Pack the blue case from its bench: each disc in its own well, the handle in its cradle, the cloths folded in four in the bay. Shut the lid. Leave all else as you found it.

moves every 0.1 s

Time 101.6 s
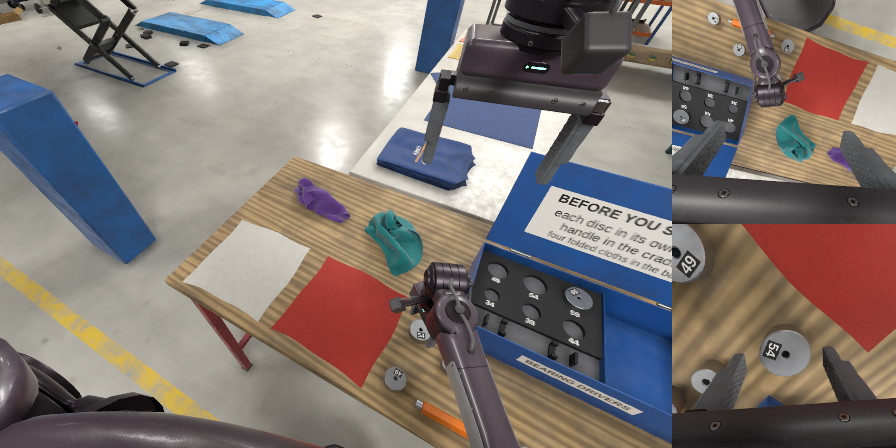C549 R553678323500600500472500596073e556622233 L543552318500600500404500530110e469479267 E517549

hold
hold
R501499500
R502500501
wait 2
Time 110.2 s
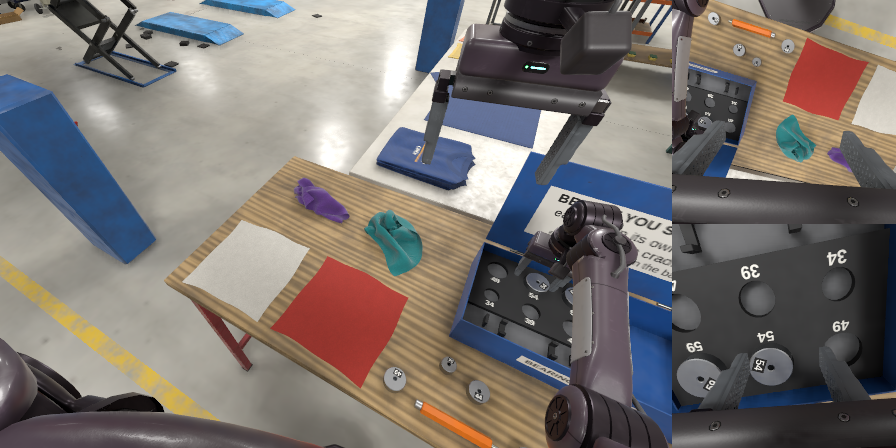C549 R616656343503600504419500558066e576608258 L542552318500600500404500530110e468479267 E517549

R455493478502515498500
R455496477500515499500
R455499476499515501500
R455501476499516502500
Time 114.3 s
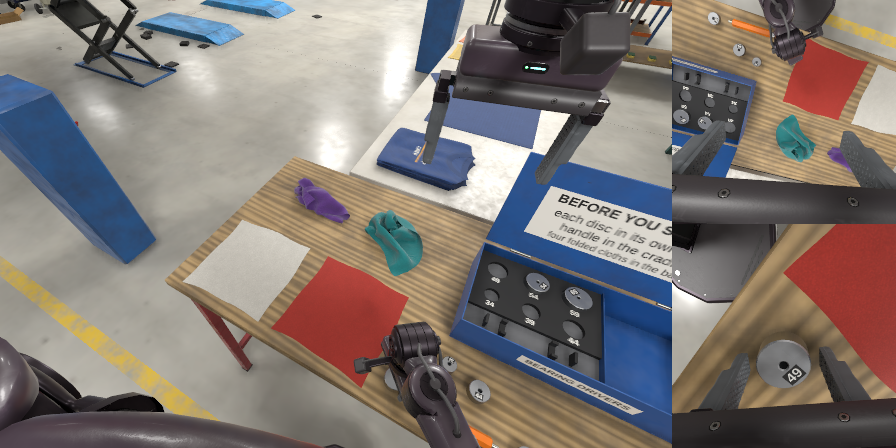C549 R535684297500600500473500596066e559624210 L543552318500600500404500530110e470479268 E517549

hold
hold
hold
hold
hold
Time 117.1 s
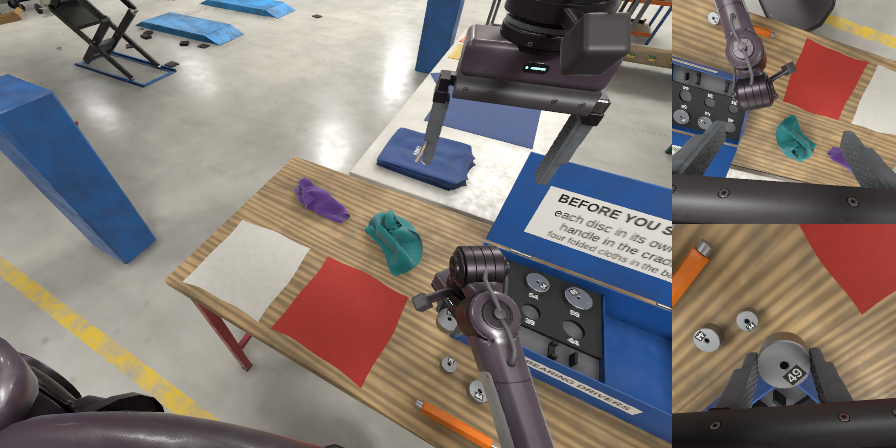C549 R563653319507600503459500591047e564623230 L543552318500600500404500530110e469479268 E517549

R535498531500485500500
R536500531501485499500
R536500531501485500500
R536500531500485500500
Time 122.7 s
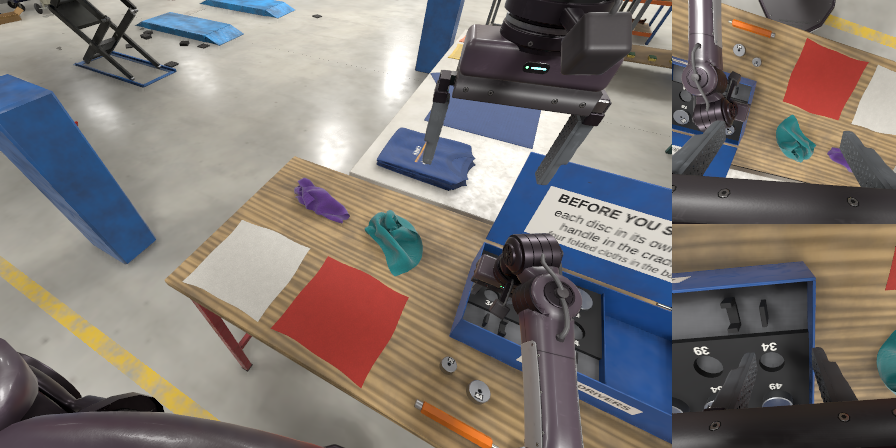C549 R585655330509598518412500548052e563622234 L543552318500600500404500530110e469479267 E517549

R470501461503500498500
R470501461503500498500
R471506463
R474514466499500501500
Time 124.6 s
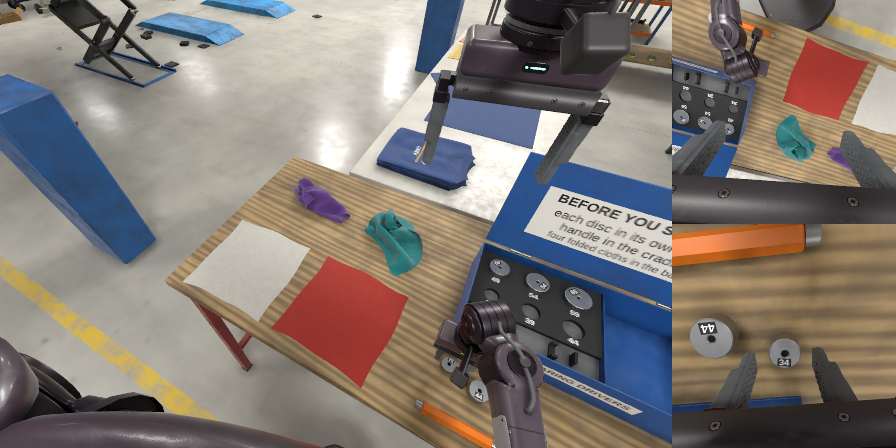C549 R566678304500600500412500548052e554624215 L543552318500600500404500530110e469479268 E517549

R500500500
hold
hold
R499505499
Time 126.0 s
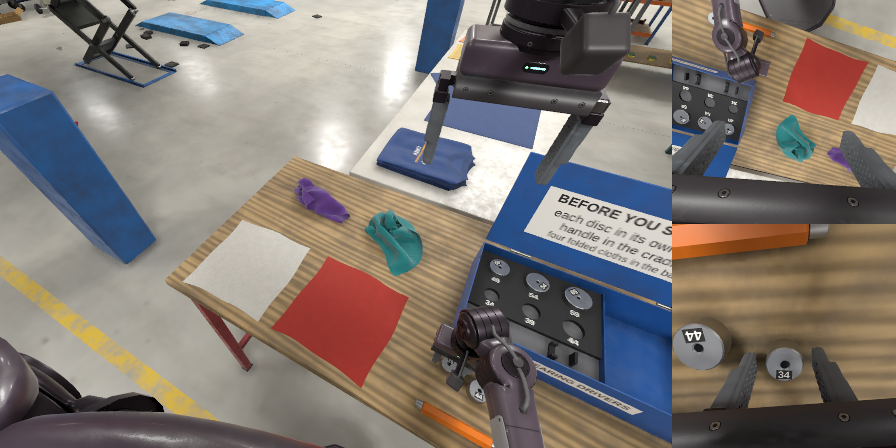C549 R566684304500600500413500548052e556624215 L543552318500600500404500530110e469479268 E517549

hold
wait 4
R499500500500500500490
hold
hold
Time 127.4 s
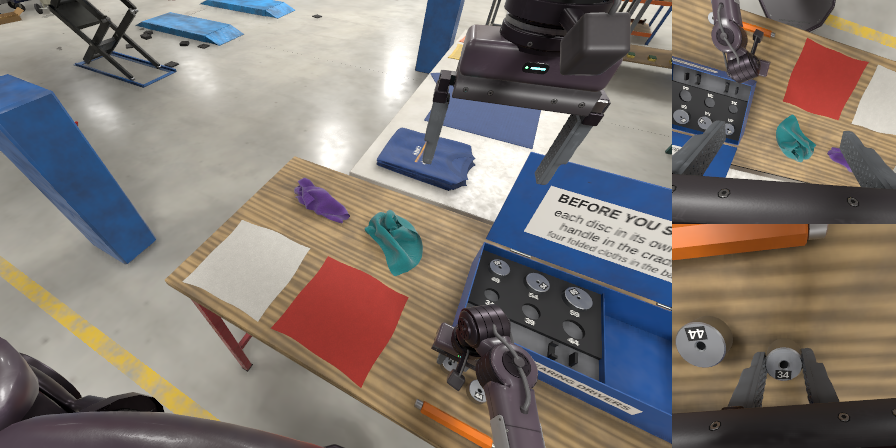C549 R566682304500600500412500548033e556624215 L543552318500600500404500530110e469479268 E517549

R500475501503500498500
R500468503505500497500
R502461504509500495500
R504458507513500493500
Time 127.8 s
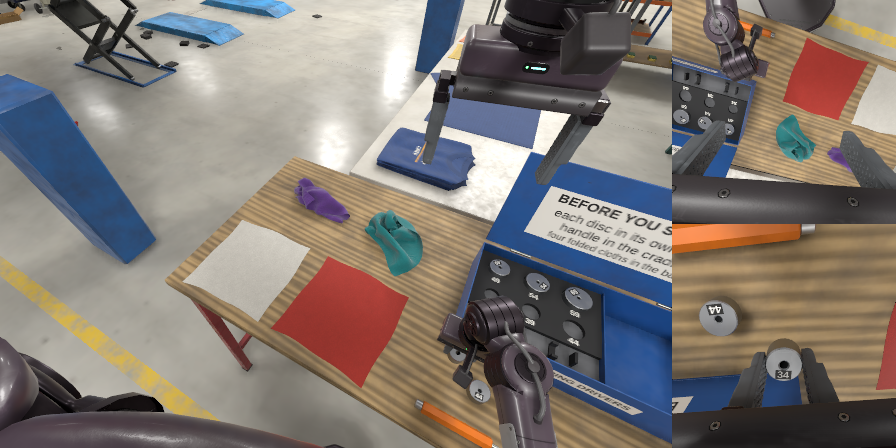C549 R567667306506599511412500548033e556624212 L543552318500600500404500530110e470479268 E517549

R506461510514500492500
R510466513513500493500
R519475520
R526483527
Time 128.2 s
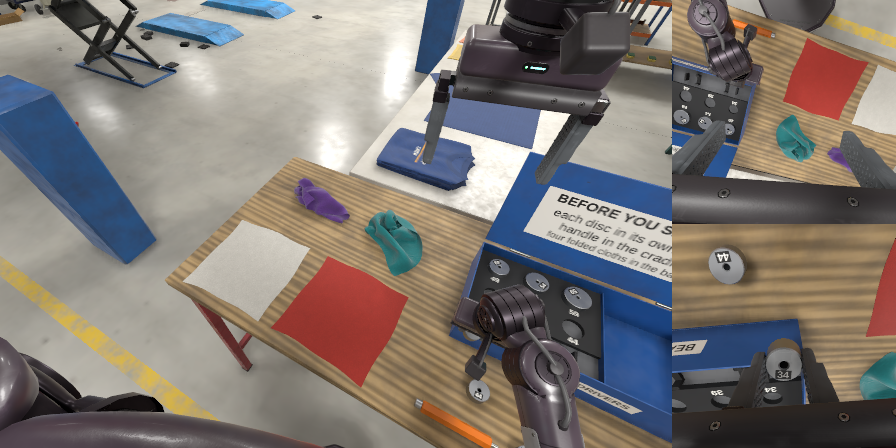C549 R574654314513596525412500548033e563624212 L543552318500600500404500530110e469479268 E517549

R529492531498500501500
R532499532497500501500
R530502530497500501500
R527502526497500501500
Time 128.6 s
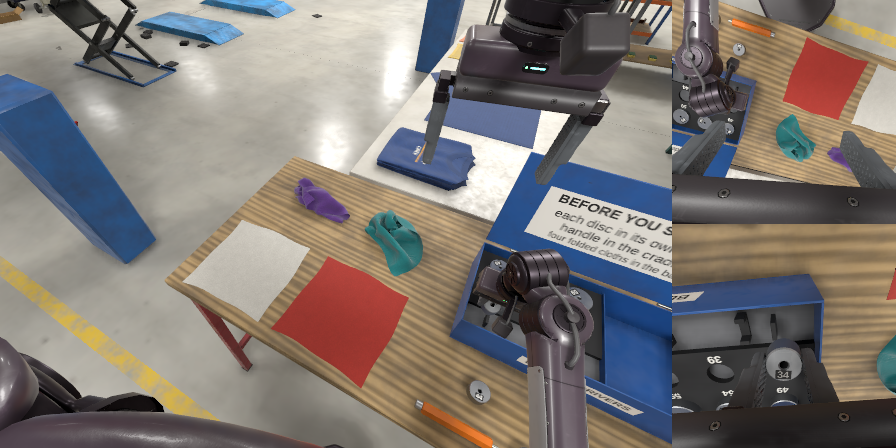C549 R588654327511597520413500548033e562623229 L543552318500600500404500530110e469479267 E517549

R521504522496500502500
R515506519494500503500
R512508518493500504500
R511508518493500504500
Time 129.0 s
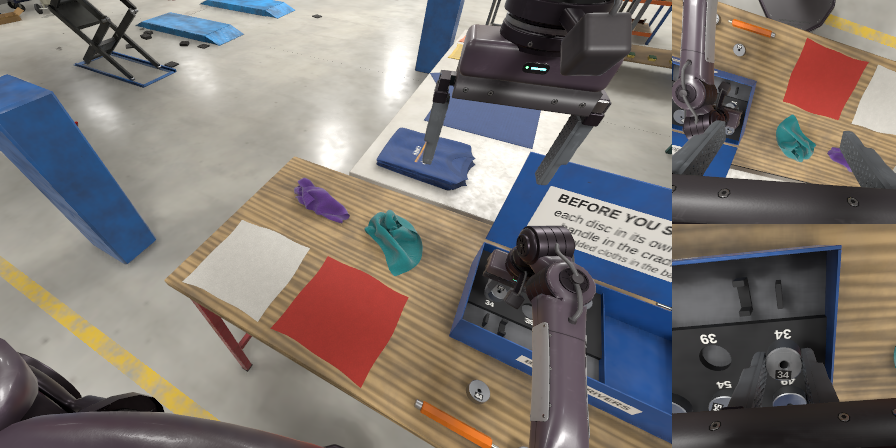C549 R595658337505599511412500548033e565618244 L543552318500600500404500530110e469479267 E517549

R508509515493500503500
R506510510494500503500
R503511505495500503500
R501510501496500502500
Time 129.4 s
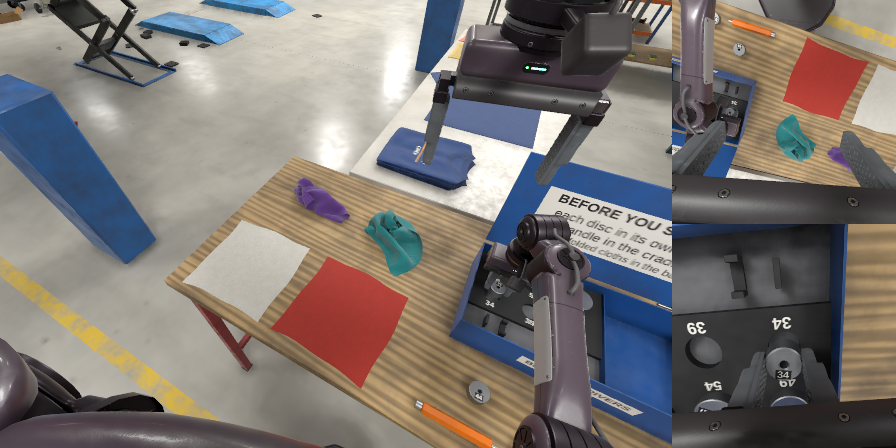C549 R597663341500600501412500548033e569613254 L543552318500600500404500530110e469479267 E517549

R500506499
R499501499
hold
hold
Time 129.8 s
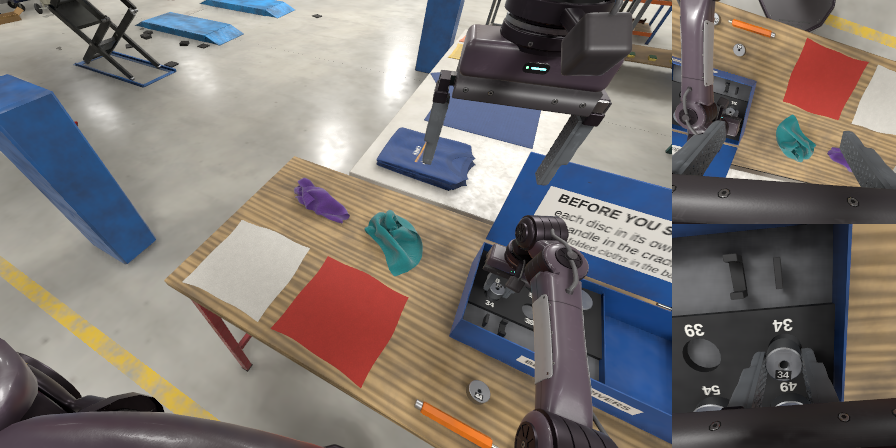C549 R598664341500600500412500548033e569612255 L543552318500600500404500530110e469479267 E517549

R498502499
R498505499
R499506499
R499505499
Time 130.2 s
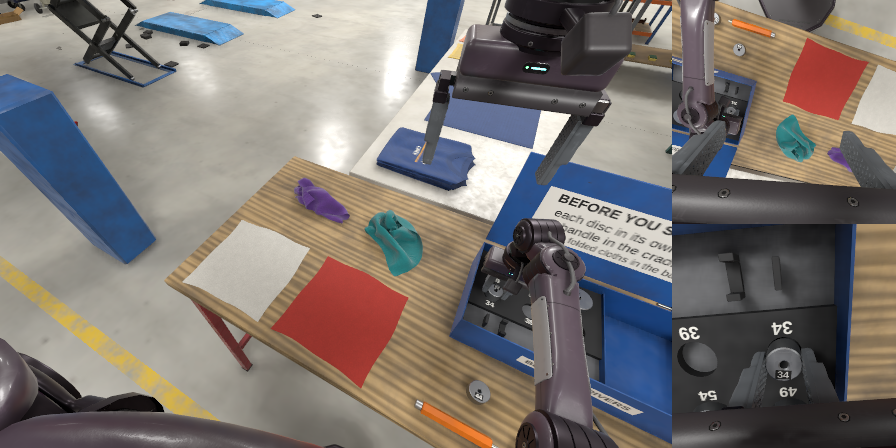C549 R598667341500600500412500548033e570612255 L543552318500600500404500530110e469479267 E517549

R498504499
R498504499
R499502499
R499500499
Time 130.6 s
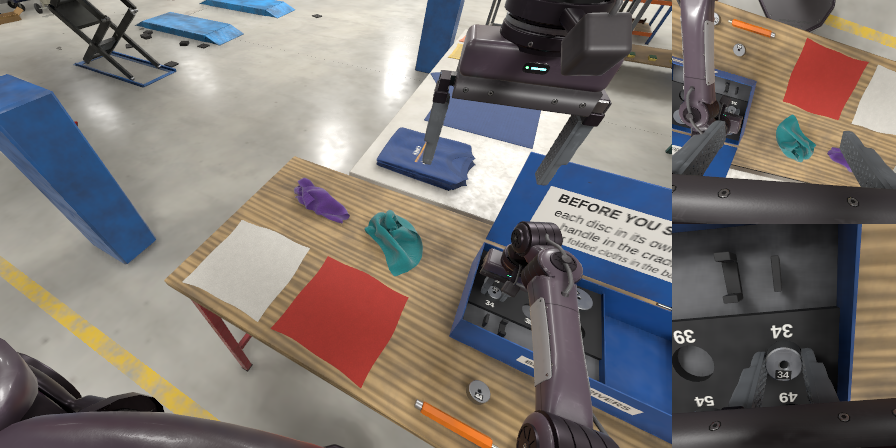C549 R598669341500600500412500548033e570612254 L543552318500600500404500530110e469479267 E517549

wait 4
R498498499
hold
hold
hold
R498499499500500500511
hold
hold
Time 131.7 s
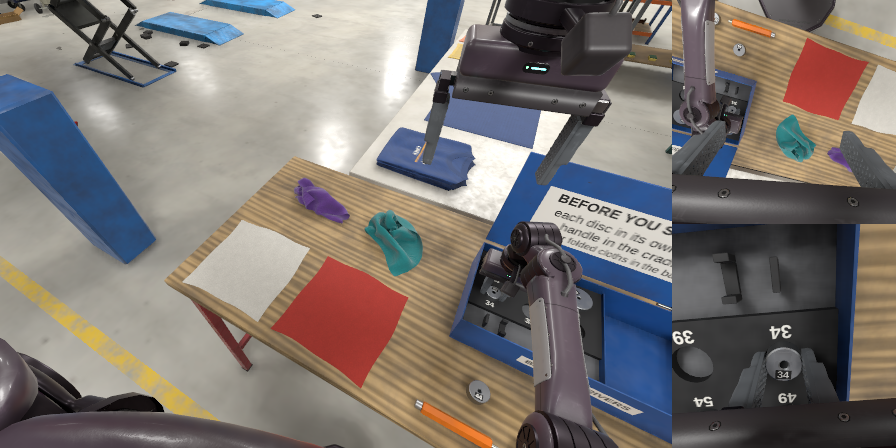C549 R597669341500600500412500548040e570612254 L543552318500600500404500530110e469479267 E517549

hold
hold
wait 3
R499491499
R499484497501500500516
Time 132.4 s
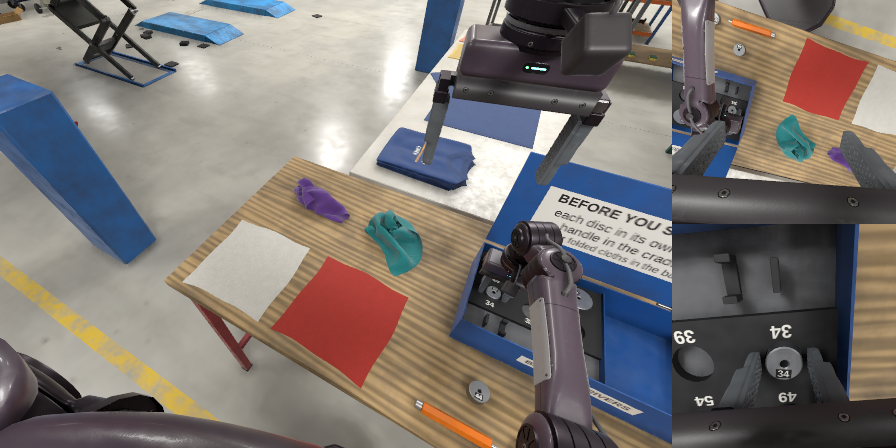C549 R597667341500600500412500548044e570612254 L543552318500600500404500530110e469479267 E517549

R496481492504500498500
R492481486507500495500
R489481479511500494500
R488482473513500493500
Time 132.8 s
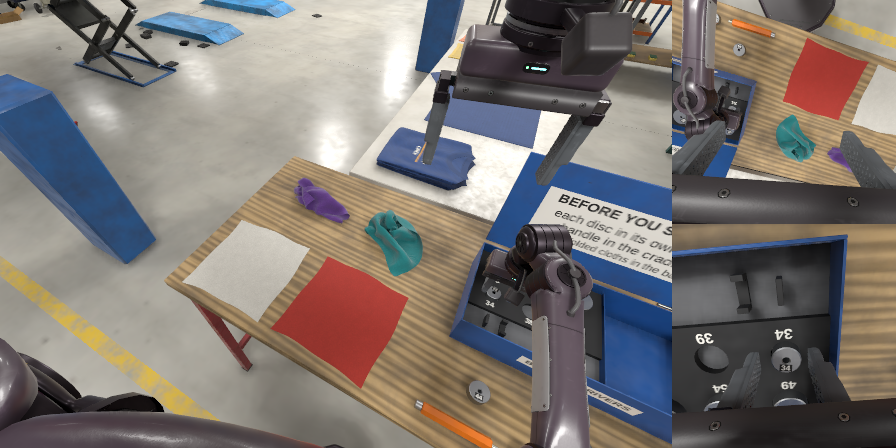C549 R595659335506599511412500548052e565618243 L543552318500600500404500530110e469479267 E517549

R486487466509500495500
R485493459505500497500
R485498456503500498500
R485500455502500499500e484504456
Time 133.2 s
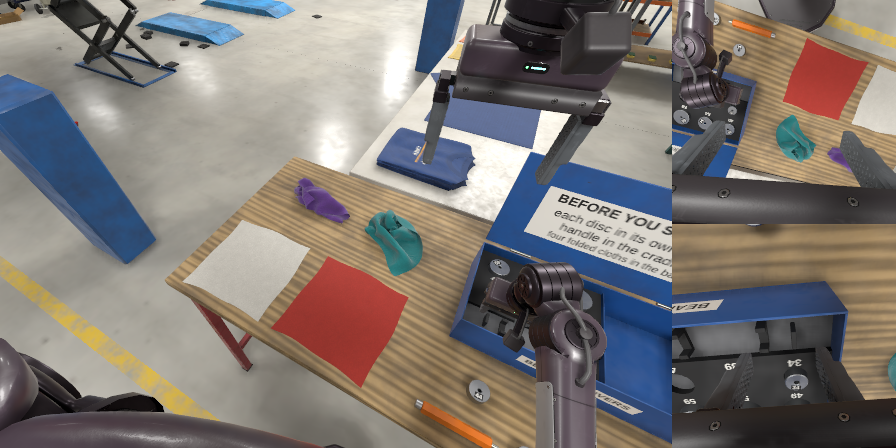C549 R589655319512597522412500548060e560624222 L543552318500600500404500530110e469479268 E517549

R485501454502500499500e484500455
R485503455502500499500e488497453
R485510458499500500500e490495460
R486518464495500502500e489494473
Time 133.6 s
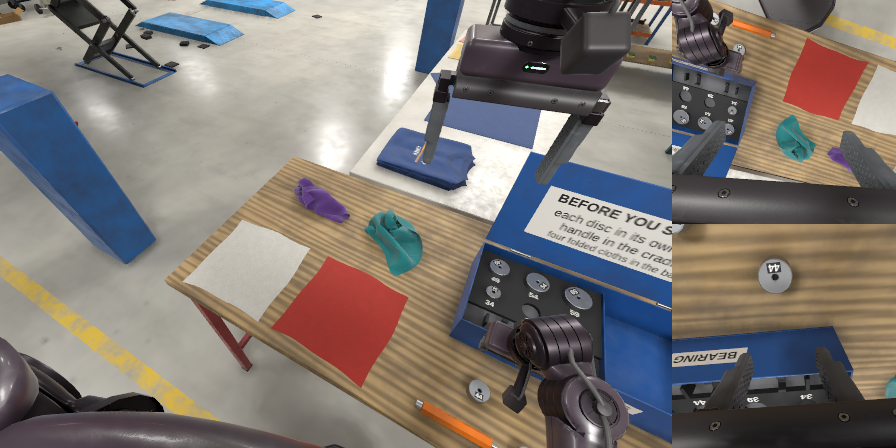C549 R583657300513596523412500548060e554623202 L543552318500600500404500530110e470479268 E517549

R490526476491500505500e488497493
R492532485489500506500e488501509
R494531492489500506500e492503515
R496527495490500505500
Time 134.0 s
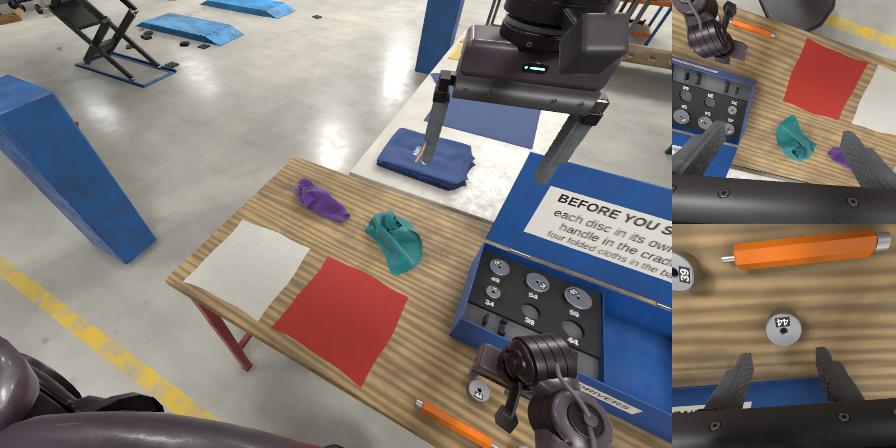C549 R580670292505599509412500548060e550622202 L543552318500600500404500530110e470479268 E517549

R497521496492500504500
R498515496495500503500
R499508497497500501500
R499502499499500500500
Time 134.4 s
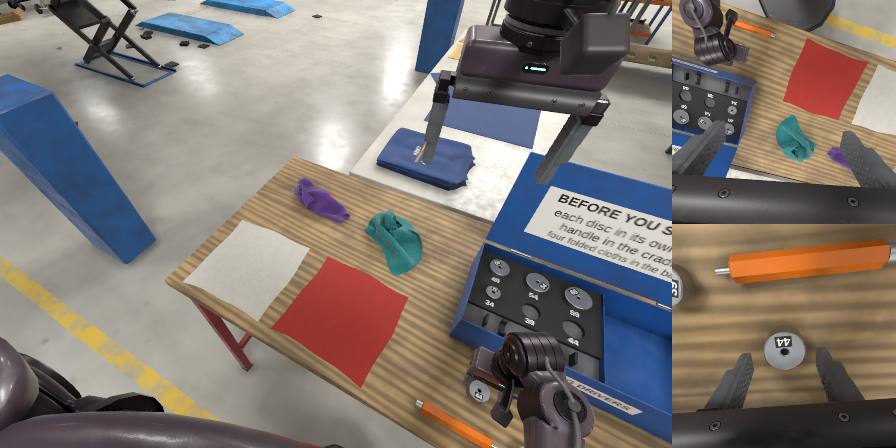C549 R579678291500600500412500548060e549623206 L543552318500600500404500530110e469479268 E517549

hold
hold
hold
hold
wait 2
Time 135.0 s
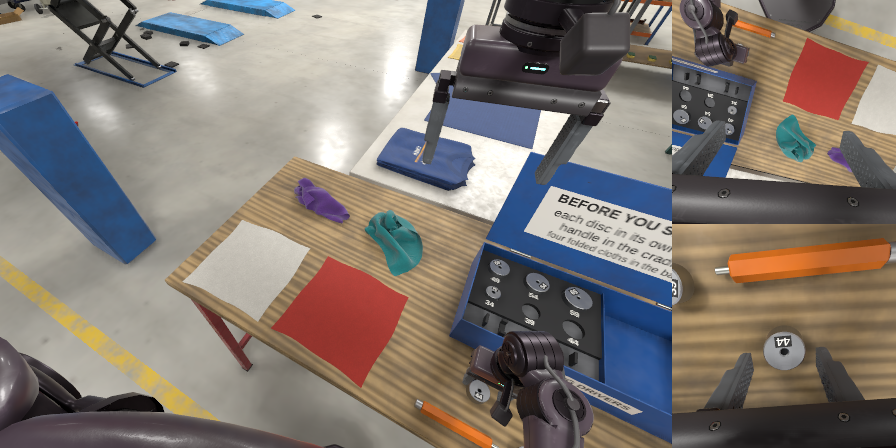C549 R579678291500600500412500548060e549623206 L543552318500600500404500530110e469479268 E517549

R499506499
R499512499
R499514499
R499512500
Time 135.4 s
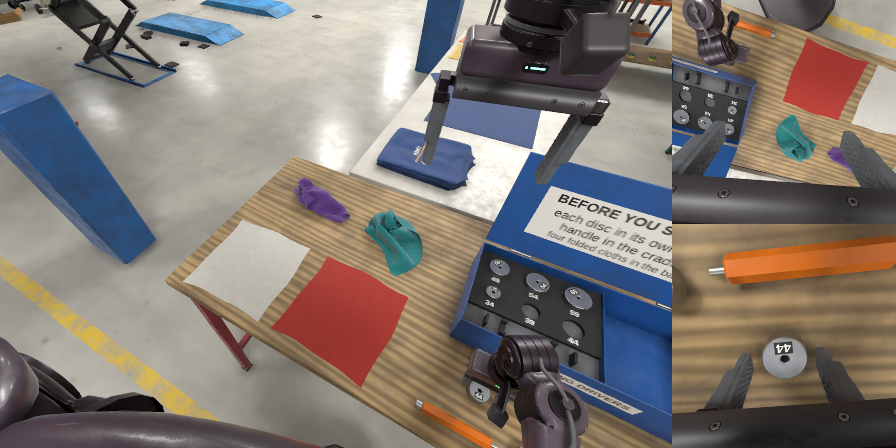C549 R579682291500600500412500548060e551623206 L543552318500600500404500530110e470479268 E517549

R499507500
hold
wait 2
R499499499500500500476
hold
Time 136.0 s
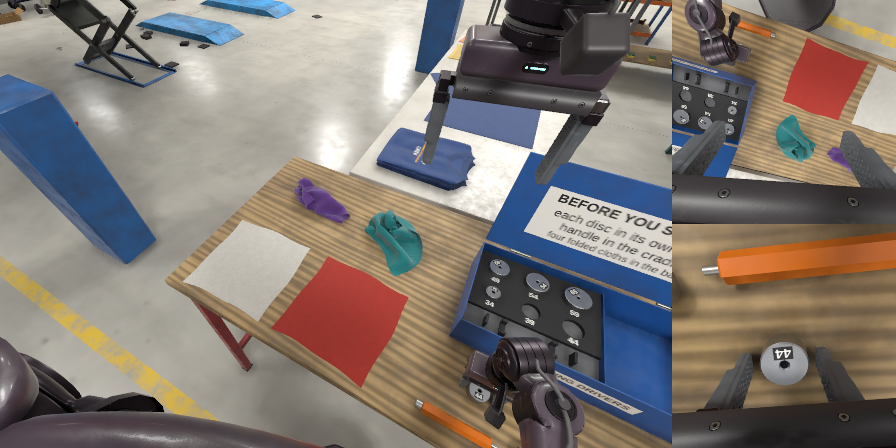C549 R579684291500600500412500548060e552623205 L543552318500600500404500530110e470479268 E517549

hold
hold
hold
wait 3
R498499500500500500490
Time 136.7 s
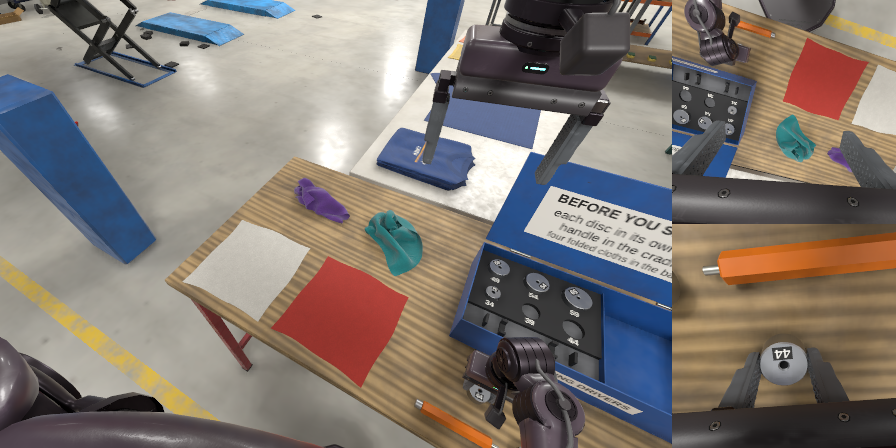C549 R579684291500600500412500548043e552623206 L543552318500600500404500530110e469479268 E517549

hold
hold
Re502500496
hold
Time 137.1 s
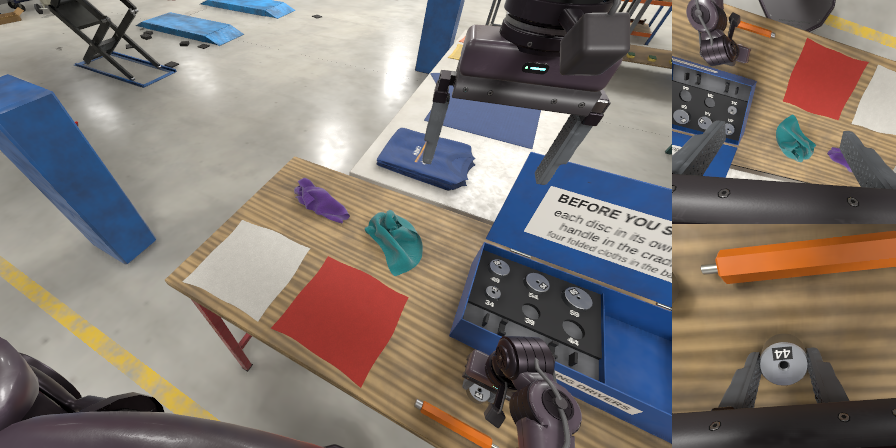C549 R579684291500600500412500548043e552623205 L543552318500600500404500530110e469479268 E517549

R499499498
hold
hold
Re504500503
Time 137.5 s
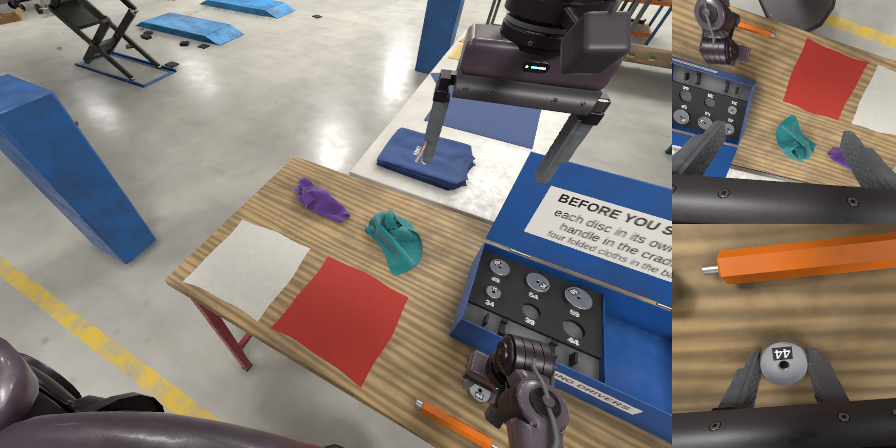C549 R579684291500600500412500548043e552623204 L543552318500600500404500530110e469479268 E517549

hold
Re506501506
R499494499
R499487499
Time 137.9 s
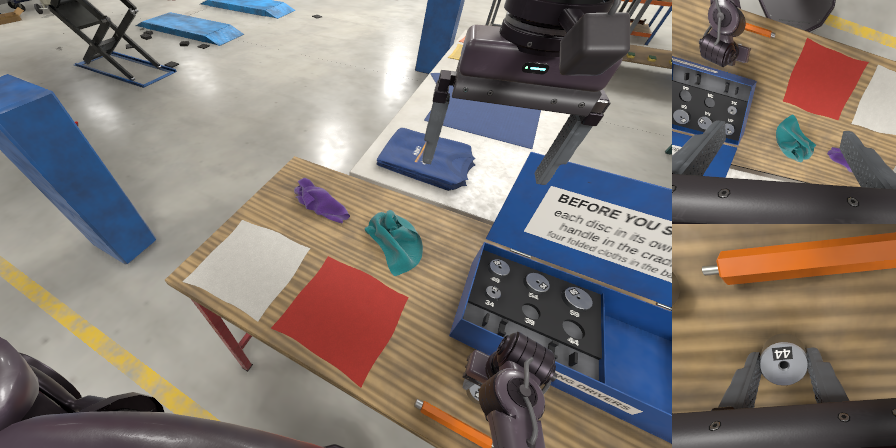C549 R579683291500600500412500548043e554623205 L543552318500600500404500530110e470479268 E517549

R500478500502500499500
R500471501504500498500
R501464503507500496500e518498492
R502460506511500494500
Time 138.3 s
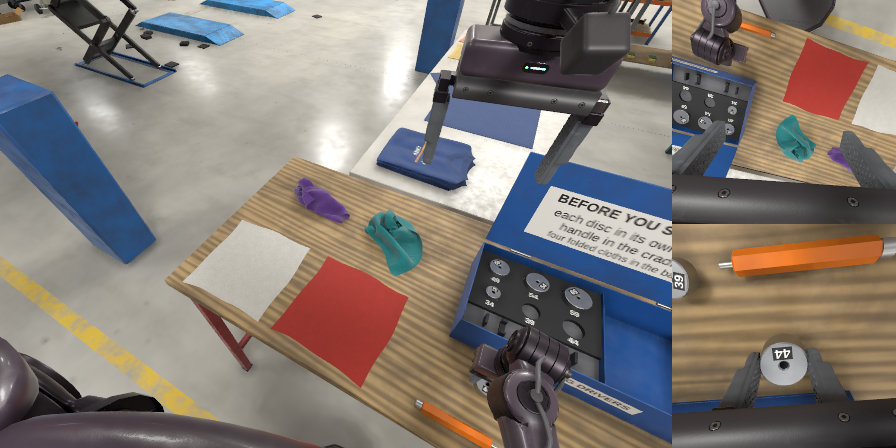C549 R580671292503600507412500548043e560623202 L543552318500600500404500530110e469479268 E517549

R505461508513500493500
R509463508513500492500
R518470510510500494500
R528478512505500497500
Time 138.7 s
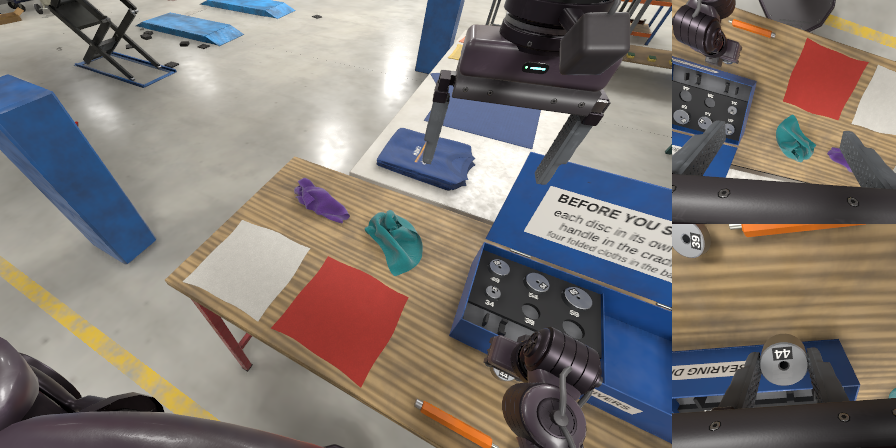C549 R585656296513596524412500548043e565621197 L543552318500600500404500530110e469479268 E517549

R536487514
R542496513499501501500
R543500513498500501500
R543500512498500500500
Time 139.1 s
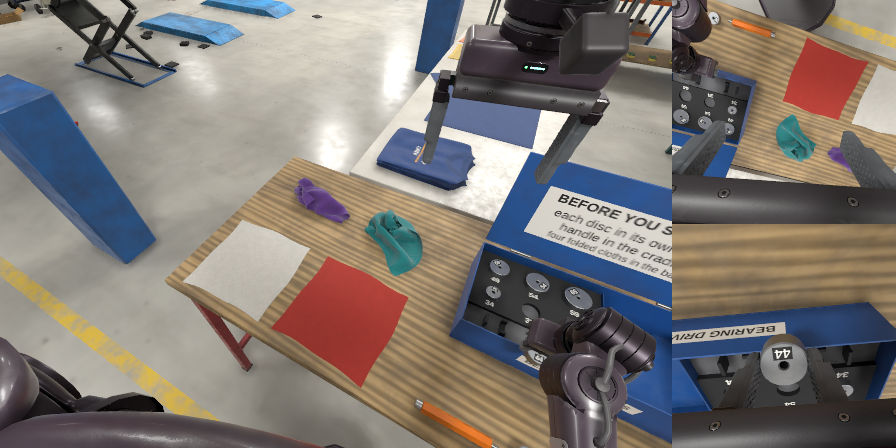C549 R603653302512596524412499548043e560624211 L543552318500600500404500530110e470479268 E517549

R544500511498500500500
R544500512498500501500
R539500513498500501500
R533501513498500500500
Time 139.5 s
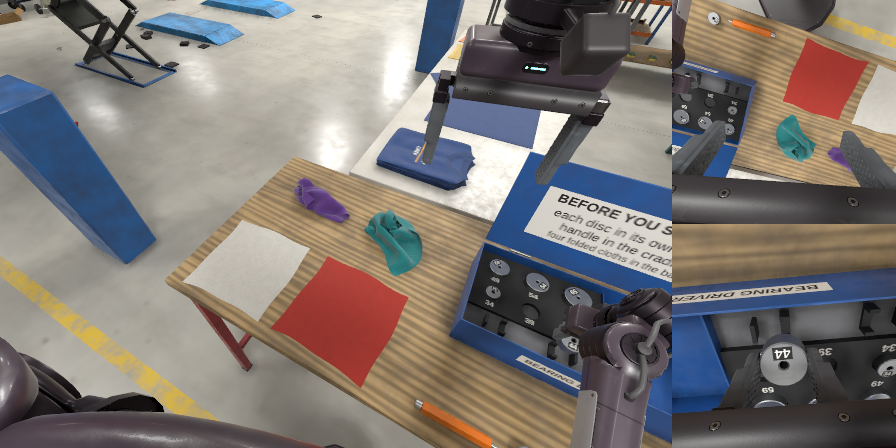C549 R622654308510597521412499548043e564623227 L543552318500600500404500530110e469479268 E517549

R527504513496500501500
R520506513494501503500
R516506515493501503500
R514507516493500503500
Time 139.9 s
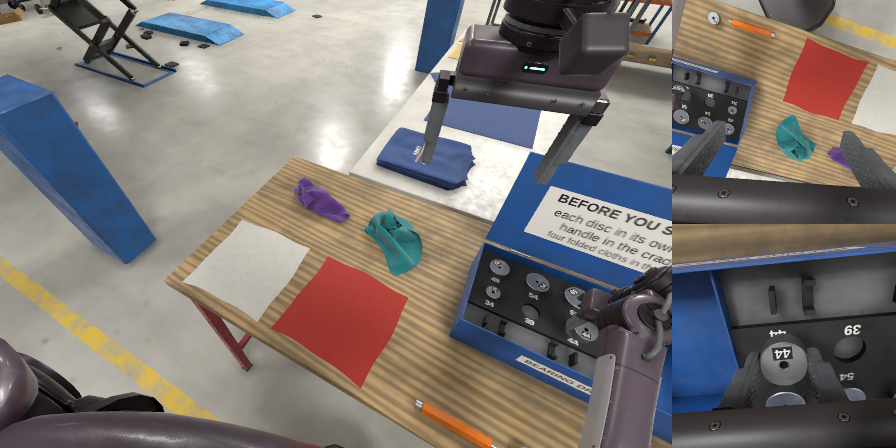C549 R632657314507599512413500549043e574619239 L543552318500600500404500530110e469479267 E517549

R511508513494500504500
R508509510494500503500
R505509506495500502500
R501510502496500502500
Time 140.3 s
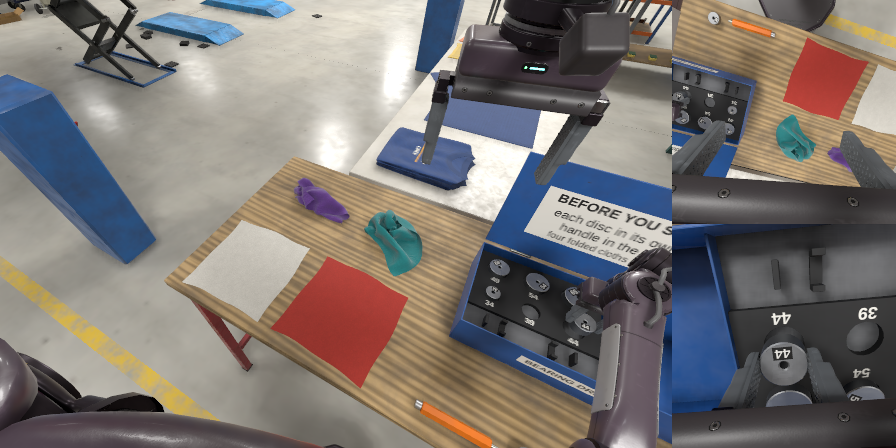C549 R637662319501600502413500548043e580613247 L542552318500600500404500530110e469479267 E517549

R499507499
R499502499499500500500
hold
hold
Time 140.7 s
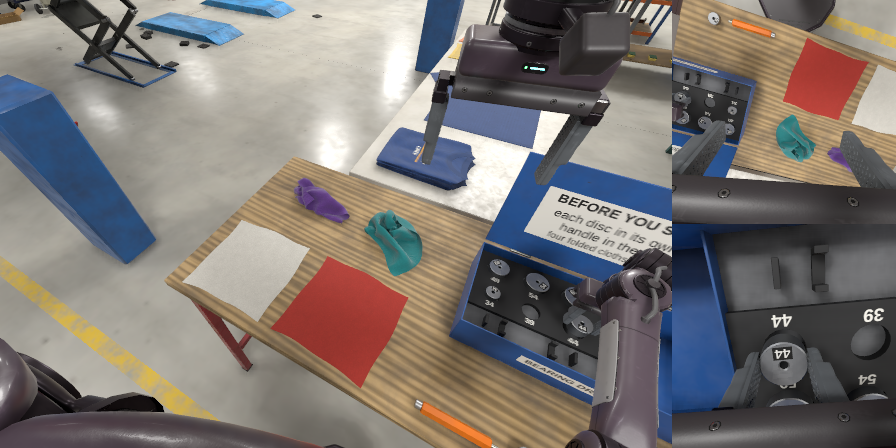C549 R637664319500600500413500548043e581612249 L542552318500600500404500530110e469479267 E517549

R498501499
R498505499
R498506499
R498505499
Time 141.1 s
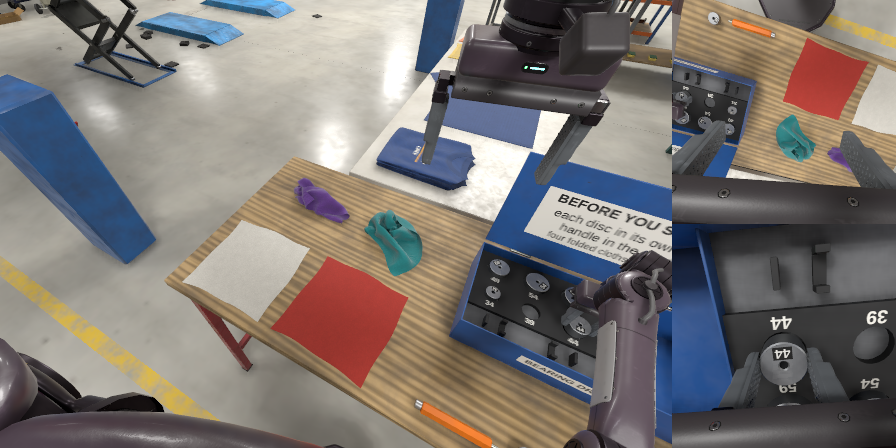C549 R637666319500600500413500549043e580612249 L542552318500600500404500530110e469479267 E517549

R499504499
R499504499
R498502499
hold
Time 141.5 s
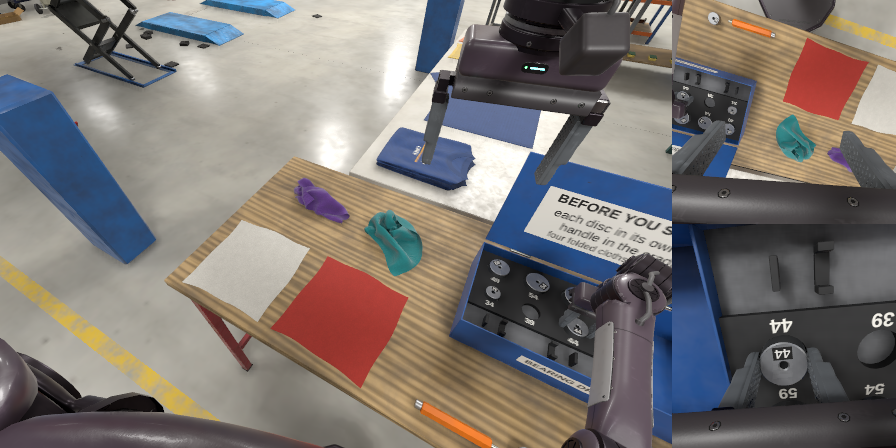C549 R637669319500600500413500549043e580612249 L542552318500600500404500530110e469479267 E517549

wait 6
R499498499500500500510
hold
hold
hold
hold
